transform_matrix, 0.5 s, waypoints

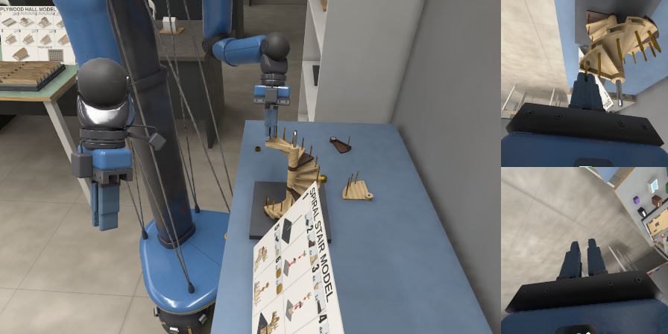R 395 -441 1119, 25 -43 -87, 96 -1 28, 16. L 368 59 1021, 26 -42 -87, 86 52 1, 3. Base. Camera 830 -578 1544, -50 59 -64, 77 63 -2
right matrix: 0.134 0.959 0.252 0.395 0.902 -0.012 -0.432 -0.441 -0.411 0.285 -0.866 1.119; gripper: 0.016
left matrix: -0.446 0.856 0.261 0.368 0.744 0.517 -0.424 0.059 -0.498 0.005 -0.867 1.021; gripper: 0.003
base: 0.000 0.000 0.000

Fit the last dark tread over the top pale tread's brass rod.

right matrix: 0.134 0.959 0.252 0.396 0.902 -0.012 -0.432 -0.441 -0.411 0.285 -0.866 1.119
left matrix: -0.448 0.856 0.258 0.368 0.744 0.517 -0.424 0.059 -0.497 0.002 -0.868 1.038; gripper: 0.016
